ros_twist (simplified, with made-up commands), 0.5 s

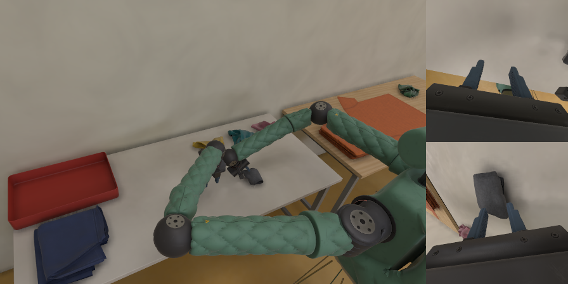R 705 168 876, 3 -61 -79, -3 79 -61, 37. L 643 420 973, 0 0 -100, 2 -100 0, 50. Base. Camera -117 912 1990, 65 -41 -65, -47 -88 9

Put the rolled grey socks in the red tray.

right_twist: {linear: {x: 0.002, y: -0.026, z: 0.050}, angular: {x: 0.66, y: 0.02, z: -0.01}}
right_gripper: {position: 0.049}
left_twist: {linear: {x: 0.000, y: 0.000, z: 0.000}, angular: {x: 0.00, y: 0.00, z: 0.00}}
left_gripper: {position: 0.050}
cmd_vel: {linear: {x: 0.000, y: 0.000}, angular: {z: 0.000}}
